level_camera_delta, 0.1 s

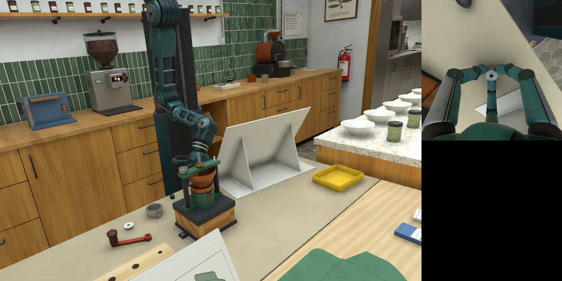R -79 517 957, -1 100 1, 57 0 82, 22, tips 0 -19 153, 16 9 153, -17 10 152. Base. Camera 1334, -3 32 95, 100 8 0

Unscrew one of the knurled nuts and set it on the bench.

R500501500500500500501t500500499i501500499m500500500 B500500500
